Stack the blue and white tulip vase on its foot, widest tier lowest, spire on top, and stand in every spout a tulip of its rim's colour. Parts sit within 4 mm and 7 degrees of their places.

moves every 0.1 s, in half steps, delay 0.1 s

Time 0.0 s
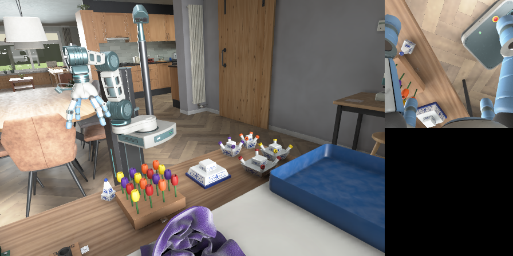C519 R385568494500600500557500582160t500407658i593500658m500593658r407500658e391511560

hold
R500496500e500496500
R500484500e500484500
R500466500e500468500
R500452500e508456503
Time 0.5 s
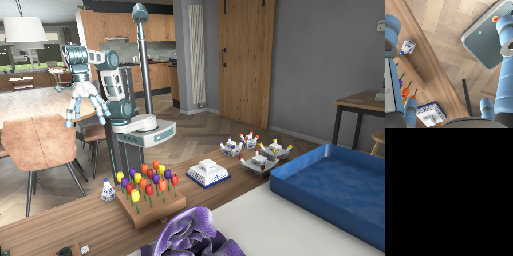C519 R385564494500600500557500582160t500407658i593500658m500593658r407500658e391508560

R500442500e518450509
R500442500e515450508
R501446502e506452503
R500448500e500454500
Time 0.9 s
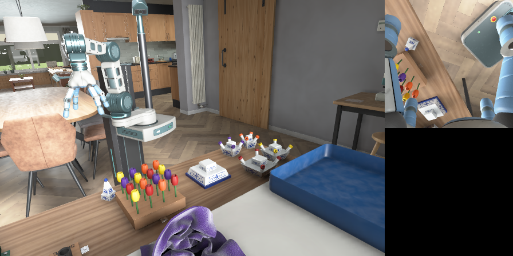C519 R385553495499600500557501582160t500407658i593500658m500593658r407500658e393497562

R500450500e499454498
R502452499e495454496
R500462500e481456490
R500476500e478472489
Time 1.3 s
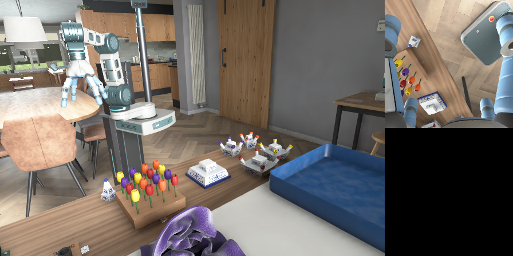C519 R385544494500600500557500582160t500407658i593500658m500593658r407500658e392488561

Re488490495
hold
hold
hold
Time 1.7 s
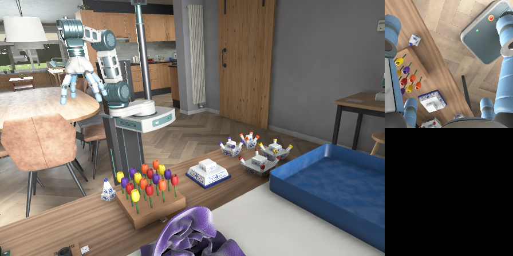C519 R385543495500600500557500582160t500407658i593500658m500593658r407500658e390486560

hold
R500500500 B501500499
B506500491
B516500476
B527499458
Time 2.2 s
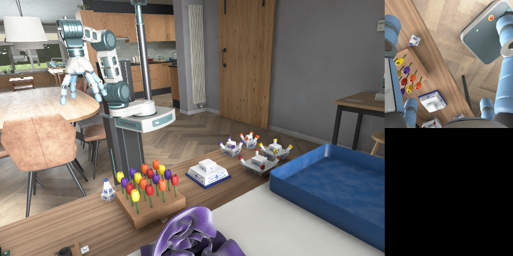C519 R384543494500600500558500581160t500407658i593500658m500593658r407500658e392486559

R501502497 B535498443
B541497435
R498500501 B544497433
B544497436
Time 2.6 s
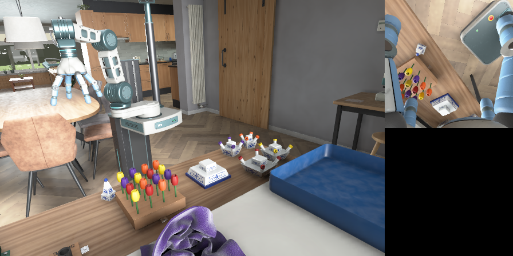C519 R376543490500600500572500570160t500407658i593500658m500593658r407500658e395486552

B540498442
B533498452
B523499466
B512500483
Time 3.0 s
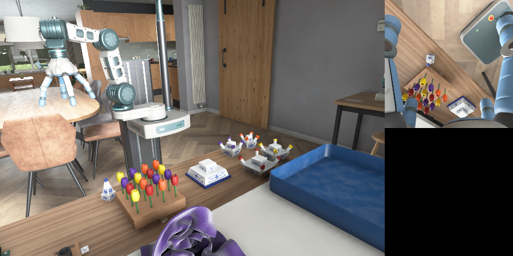C519 R370543486500600500582500557160t500407658i593500658m500593658r407500658e398486546

R501500502 B508500498
B515500506
R503500496 B525500509
B525500510
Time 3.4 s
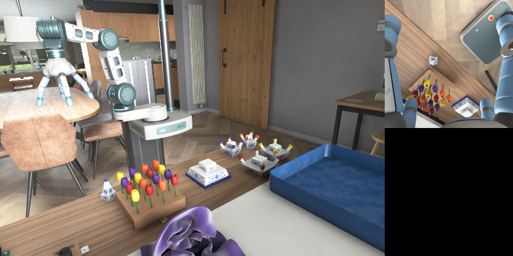C519 R372543483500600500583500556160t500407658i593500658m500593658r407500658e401486540

B514500506
hold
hold
hold
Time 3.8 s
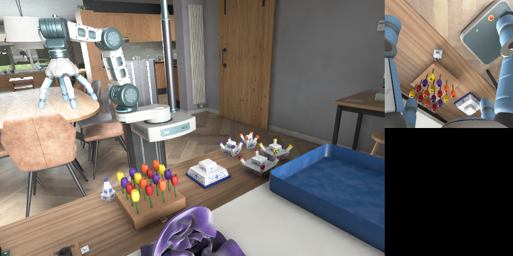C519 R377543477500600500582500557160t500407658i593500658m500593658r407500658e404486536

hold
hold
hold
hold
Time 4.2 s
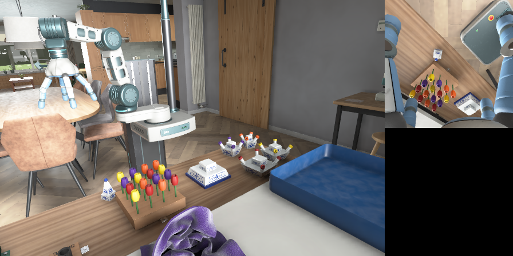C519 R377543477500600500582500557160t500407658i593500658m500593658r407500658e404486536

R526506502501500497500t500504500i496500500m500496500r504500500e489502510
R553514506500500496500t500512500i488500500m500488500r512500500e481504524
R574520508502500495500t500512500e481506533
R587524511501500493500t500511499i489500499m500489499r511500499e490506537
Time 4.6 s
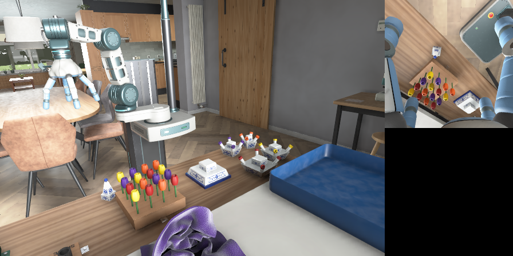C519 R383544477502600500582499557151t500415658i585500658m500585658r415500658e401487540

R600528510502500490500t500511499i489500499m500490499r511500499e503504537
R609530513502500490500t500512500i489500500m500489500r511500500e513500534
R613532513502500490500t500513500i488500500m500488500r512500500
R613532513502500490500t500513500i488500500m500488500r512500500
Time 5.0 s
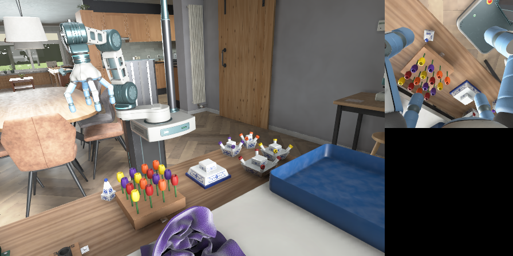C519 R404550480507600502582493557123t500430657i572500657m500573657r428500657e403487547

R613534513503500492500t500512500i488500500m500488500r512500500
R613534513502498495500t500512500i488500500m500488500r512500500
R613534513502498495500t500512500i488500500m500488500r512500500
R612532511503500494500t500512500i488500500m500488500r512500500
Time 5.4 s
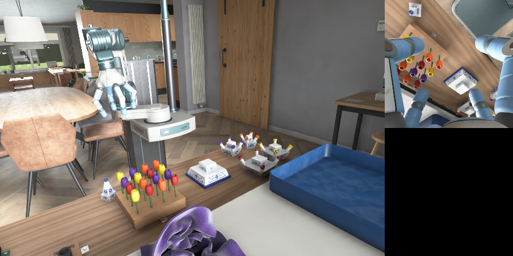C519 R428557482511599503581489557093t500446657i558500658m500558658r442500658e407487548

R611534509t500505500i488500500m500488500r512500500
R612536511504500498500t500505500i494500500m500490500r506500500
R611536514504500498500i495500500m500495500r505500500
R610536512504500498500i496500499m500496499r504500499
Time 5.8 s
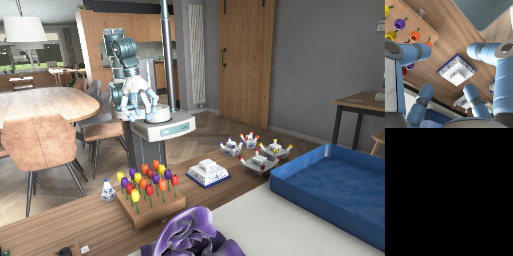C519 R451564485513599506581486557070t500455657i547500658m500545658r454500658e412487542

R609536510504500498500t500509498i485500497m500487497r515500497e540512456
R612538511t500503499i495500499m500494499r505500499e548516454
R610538512503498501500t500499501i501500501m500502501r499500501e555516453
R609540510501498502500t500496501
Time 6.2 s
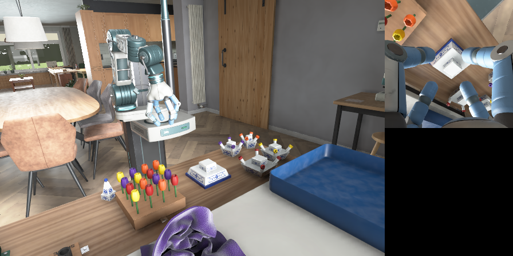C519 R474572487513599508581485556057t500461656i538500656m500537656r462500656e422490532

R609542510501500502500
R610540512499500503500
R610540512499498503500i501500500r499500500
R610542512497498504500
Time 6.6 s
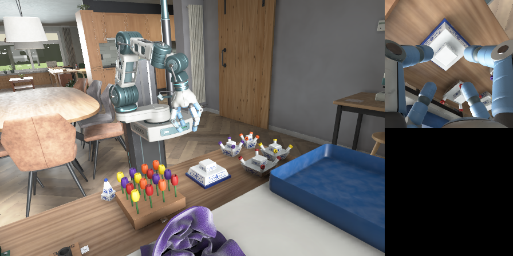C519 R497580490510599509581486557065t500458657i542500658m500542658r458500658e437494522

R608544511497498504500
R608544511497498504500
R608546511496498505500
R609546513495498503500
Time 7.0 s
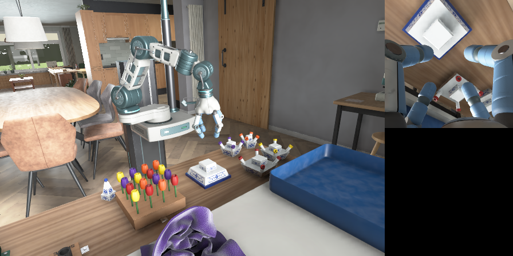C519 R519589492506599508581490558065t500458657i542500658m500542658r458500658e457501515

R609546513495496503500
R608546511493496504500e600554488
R607546509491498505500
R606546512492498502500
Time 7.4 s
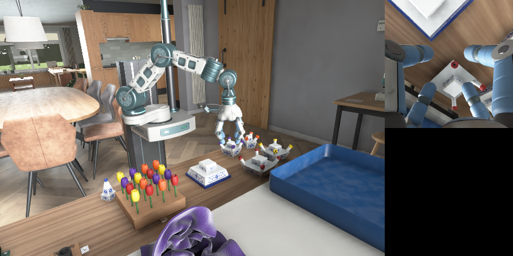C519 R542599495502600505579495561065t500458657i542500658m500542658r458500658e478511511

R593540510492498502500
R573532507495498503500
R543520504
R516508501497498499500
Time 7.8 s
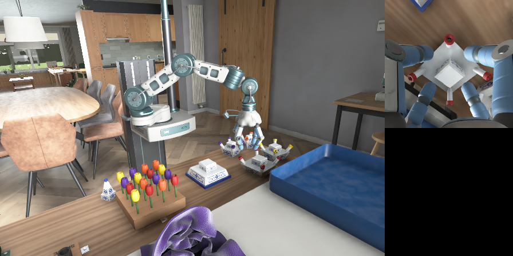C519 R559607497499600501579500562065t500458657i542500658m500542658r458500658e493519511

hold
R500498500499500498500
R500500500
hold
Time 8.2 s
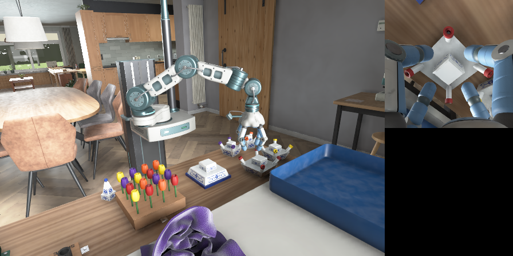C519 R560607497500600500578500562065t500458657i542500658m500542658r458500658e493519512

R502502499
R519508497
R536518495
R548534493
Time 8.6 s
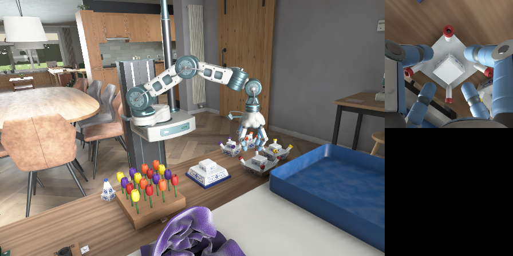C519 R563608496500600500578500562065t500458657i542500658m500542658r458500658e497521511

R546548494
R529558496e531546495
R512560498t500504500i495500500m500495500r505500500
R502554499
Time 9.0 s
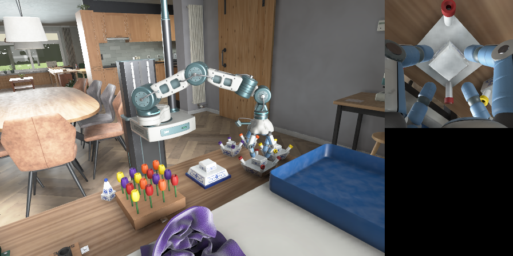C519 R570619495499600500578500562065t500458657i542500658m500542658r458500658e504530510

R500540500t500504500i495500500m500495500r505500500
R498522501t500504500i495500500m500495500r505500500
R498506501t500504500i495500500m500495500r505500500
Rt500504500i495500500m500495500r505500500
